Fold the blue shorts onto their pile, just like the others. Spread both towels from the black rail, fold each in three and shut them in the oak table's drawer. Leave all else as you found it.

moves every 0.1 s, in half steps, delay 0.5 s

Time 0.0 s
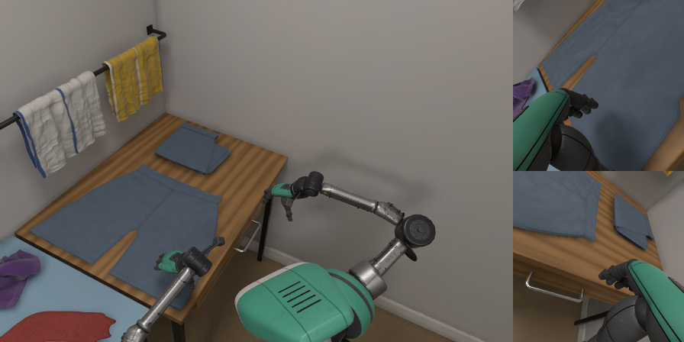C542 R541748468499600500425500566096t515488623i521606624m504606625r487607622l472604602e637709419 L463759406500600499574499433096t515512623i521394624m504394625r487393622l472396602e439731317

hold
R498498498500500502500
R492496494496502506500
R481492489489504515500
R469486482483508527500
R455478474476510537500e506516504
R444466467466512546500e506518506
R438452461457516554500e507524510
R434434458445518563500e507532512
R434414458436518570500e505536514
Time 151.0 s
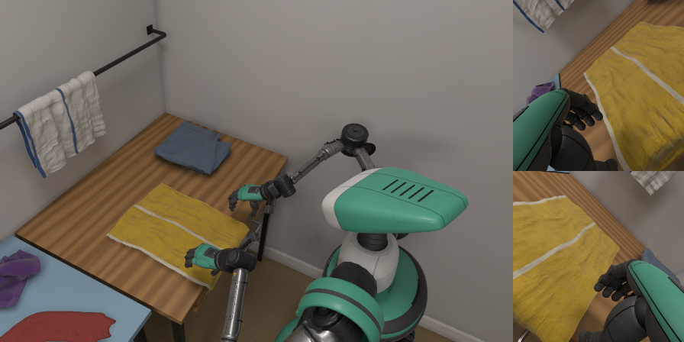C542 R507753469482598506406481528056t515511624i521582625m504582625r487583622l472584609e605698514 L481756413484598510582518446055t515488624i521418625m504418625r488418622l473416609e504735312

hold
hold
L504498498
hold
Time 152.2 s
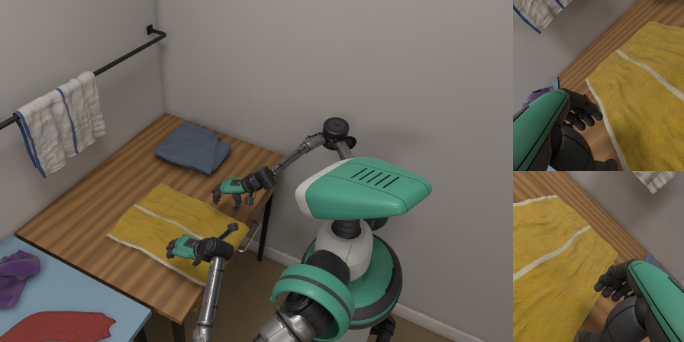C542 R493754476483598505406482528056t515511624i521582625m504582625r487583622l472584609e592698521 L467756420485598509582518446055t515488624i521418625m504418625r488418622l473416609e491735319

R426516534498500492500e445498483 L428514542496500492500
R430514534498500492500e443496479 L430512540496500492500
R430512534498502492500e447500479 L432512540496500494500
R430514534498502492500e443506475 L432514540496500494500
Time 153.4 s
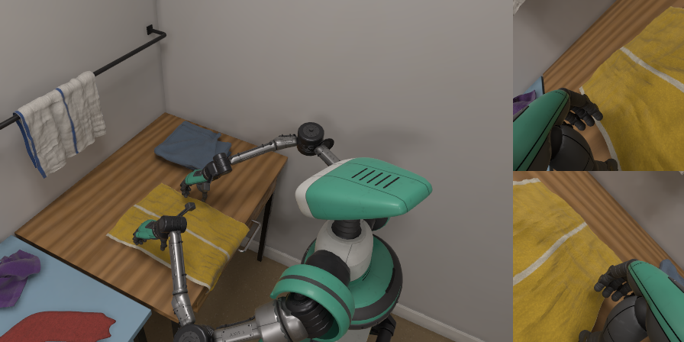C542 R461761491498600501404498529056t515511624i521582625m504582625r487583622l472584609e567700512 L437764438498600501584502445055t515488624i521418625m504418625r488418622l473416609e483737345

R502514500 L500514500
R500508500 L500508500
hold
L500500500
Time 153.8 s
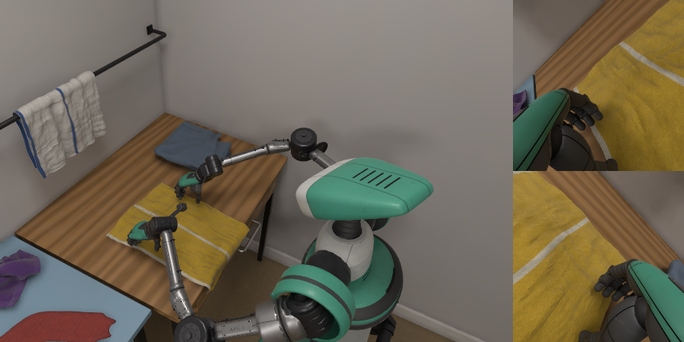C542 R456767493500600500404500529056t515511624i521582625m504582625r487583622l472584609e562703508 L431770441501600500584499445055t515488624i521418625m504418625r488418622l473416609e483738350

hold
hold
hold
R500500500
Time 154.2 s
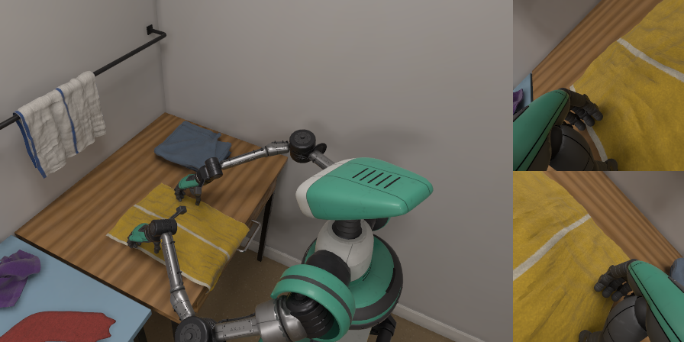C542 R455770493500600500404500529056t515511624i521582625m504582625r487583622l472584609e561705508 L431773441500600500584500445055t515488624i521418625m504418625r488418622l473416609e484739350

R500502500 L500502500
R500504500
L502504500
R502502500 L502504500
R502504500
R500504500 L500502498
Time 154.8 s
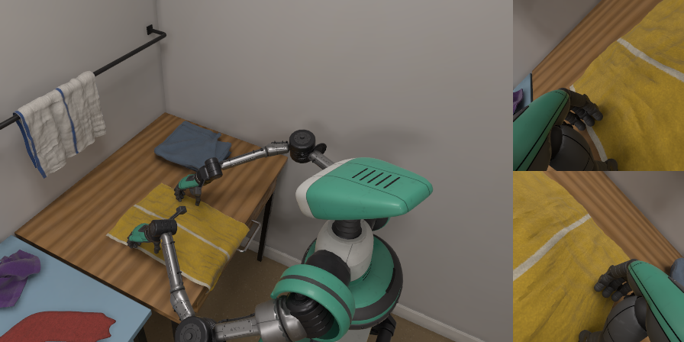C542 R455771493500600500404500530056t515511624i521582625m504582625r487583622l472584609e561705508 L431773441500600500584500445055t515488624i521418625m504418625r488418622l473416609e484739350

R500504500 L500504500
L500504500
R500502500 L500504500
R496502502 L494502502
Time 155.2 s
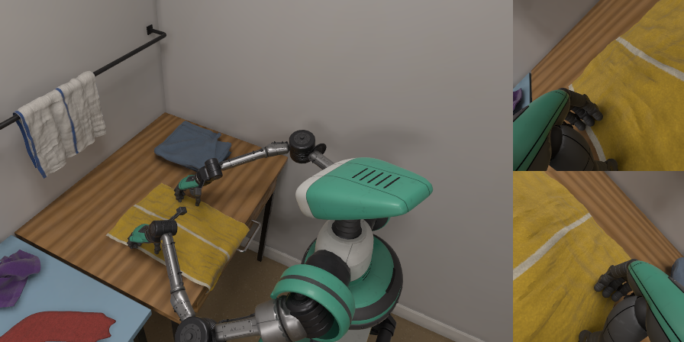C542 R455771493500600500404500529056t515511624i521582625m504582625r487583622l472584609e561705508 L431774441500600500584500445055t515488624i521418625m504418625r488418622l473416609e484739350

R486504505 L486502507
R478504509 L480502509
R477504511 L478504509
R479504511m500502500 L477504511
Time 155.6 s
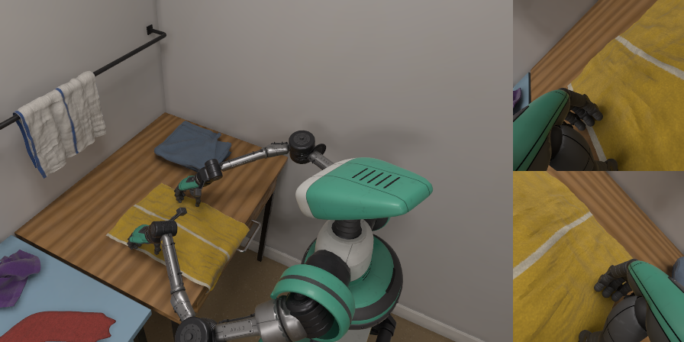C542 R455772493500600500404500530056t515511624i521582625m504582625r487583622l472584609e561706508 L431775441500600500584500445055t515488624i521418625m504418625r488418622l473416609e484740350

R479504511 L477504511
R479504511 L477504511
R479504513m501502501 L476504509
R477504511m501502501 L477504511
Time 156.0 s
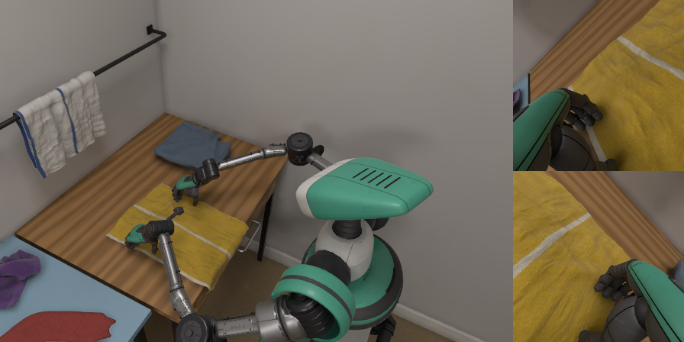C542 R452773495500600500404500530055t515511624i521582625m504580625r487583622l472584609e559707506 L428776443501600500584500445055t515488624i521418625m504418625r488418622l473416609e484739352

R477504511 L477504511t500500501
R477506511m500503501 L476504509
R477506511 L476504509
R482506509 L480506509t501498500m500498501
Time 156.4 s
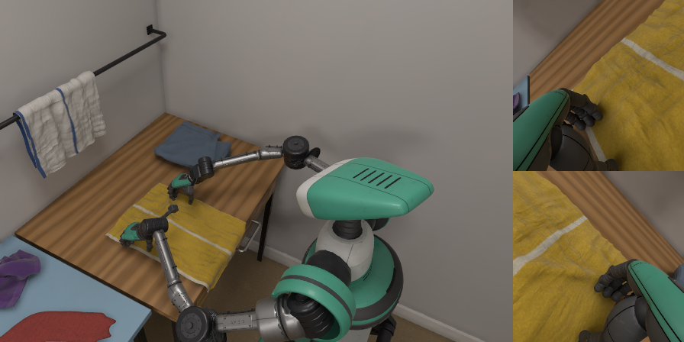C542 R447773497499600500404499530055t515511624i521581625m504581625r487583622l472584609e555709503 L423776445500600500584500445055t515488624i521418625m504419625r488418622l473416609e484738356

R490506505i501501500
Lt501497500i500502500m500500501r500504500l500504500
Rm499504501 Lt501492499i500505500m500502500r500506500l500506500
Lt501491499i500505500m500503500r500506500l500506500
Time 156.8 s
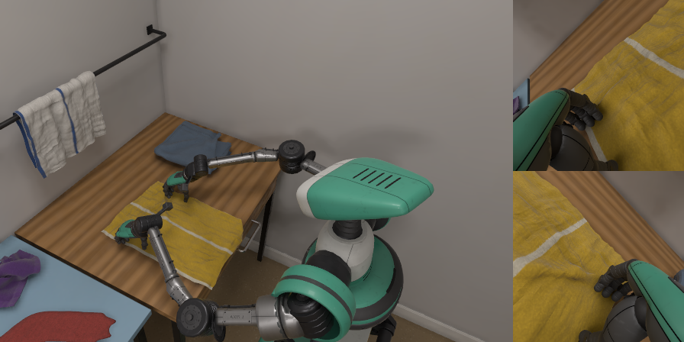C542 R442773499499600500405499530055t515511624i521581625m505581625r487583622l472584609e551711499 L418776447501600500584500445056t515490625i521418625m504419625r488418622l473416609e483737361

R500498502 L498500500498500500500t500494500r500505500l500504500
R500486502 L500486500i500502500m500504500r500505500l500504500
R500476502i499500500 L500476500i500502500r500504500l500504500
R500470500m500499500 L500468498t500504500i500498500m500498500r500494500l500494500
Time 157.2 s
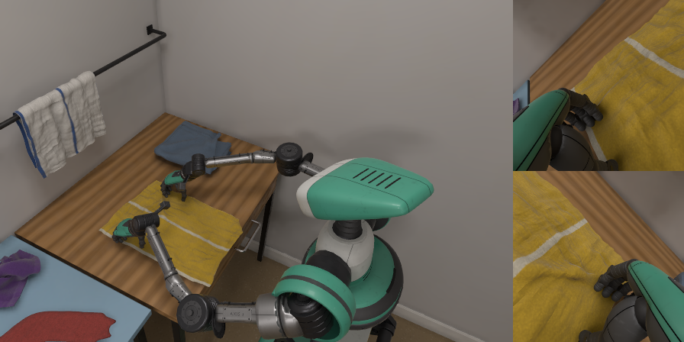C542 R441773500499600500405499530055t515511624i522582625m504581625r487583622l472584609e549712496 L416776448500600500584500445054t515488625i521419625m504419625r488420622l473418609e483736364

R514462491m500498499 L514462491t500507500i500494500m500495500r500490500l501493500
R525464487500500498500m500497499 L525462487i500495500m500495500l501494500
R520478493 L520478491l500496500
hold
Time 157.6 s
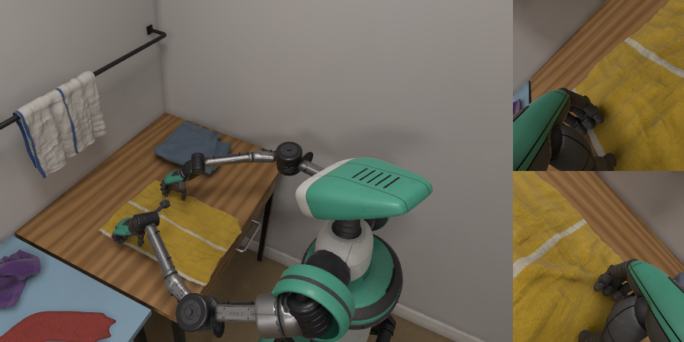C542 R440771500500600500405500530057t515511624i522582625m504585626r487583622l472584609e549711497 L416774448500600499584499445043t515481624i521423625m504423625r488427622l472425609e483735364

hold
hold
hold
R519480489t500501500i500499500m500499500r500499500 L520480491t500498500i500501500m500501500r500501500l500501500
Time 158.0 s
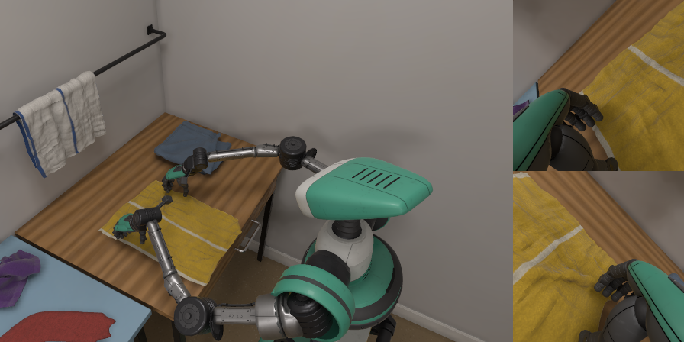C542 R444764499500600500405500530056t515511624i521582625m504582625r487583622l472584609e552707500 L419767447500600500584500445054t515487624i521419625m504419625r488418622l473418609e482734361

R537462480t500503500r500497500l500497500 L537462482t500496500i500502500r500502500l500502500
R543454478500500502500t500511499i500494500m500497500 L545452478t500491499i500504500m500502500l500502500
R545458476t500503500i500498500m500499500 L545456476t500498500i500501500m500501500
R549470473t500510499i500494500m500496500 L549468473500500500500t500502500m500501500
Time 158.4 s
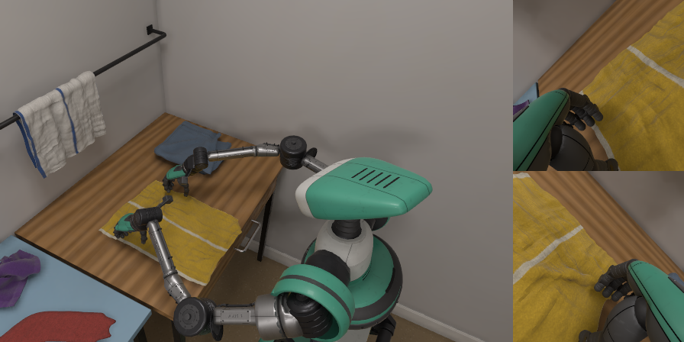C542 R444764499501600500405501530056t515511624i521582625m504582625r487583622l472584609e552707500 L419767447500600500584500445055t515488624i521419625m504418625r488418622l473416609e482734361

R554482471t500496500i500501500m501500500 L555482473
R556488471e539480524 L558488471
R558488471m500501500 L560488471
R558486469 L560488471500500498500
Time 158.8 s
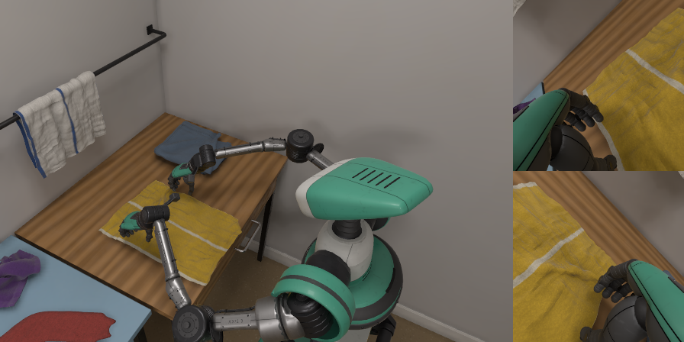C542 R451757495499600500404499530046t515518624i521579625m504580625r487580622l472582609e558703505 L427759443500600500584500445047t515482624i521421625m504420625r488420622l473418609e482734356

R554488471 L555490473
R533492482 L533494482
L512498493
hold
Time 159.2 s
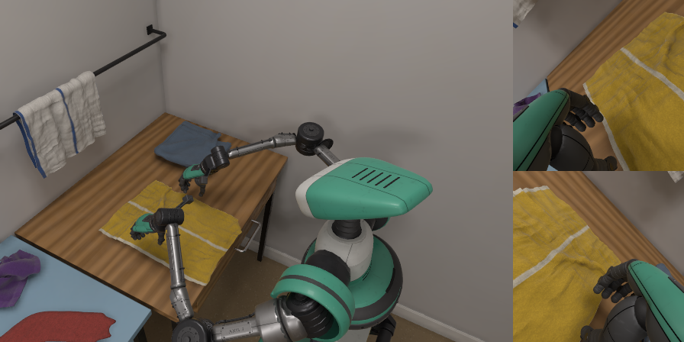C542 R463753489499600500404499530048t515516624i521579625m504579625r487580622l472581609e567699511 L438755437499600500584501445050t515485624i521421625m504420625r488420622l473418609e482735347

R498502500
hold
L502498500
hold
